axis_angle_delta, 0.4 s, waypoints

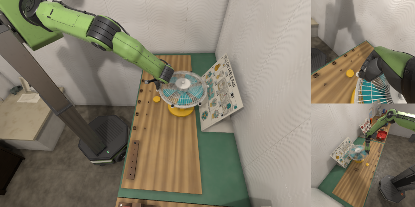R 325 -533 225, 0 7 -100, 61 79 5, 1, tips 15 36 124, 16 58 125, 6 45 63, -10 43 56. Base. Camera -119 -984 887, 41 45 -79, 67 -74 -7

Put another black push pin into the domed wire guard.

position: 0.0 0.0 -0.6; rotation: -0.83 -0.01 -0.55 1.6; gripper: 0.0; thumb: 0.2 1.5 -0.6; index: 0.3 -1.7 -0.7; middle: 0.0 0.0 0.0; ring: 0.0 0.0 0.0
base: 0.0 0.0 0.0
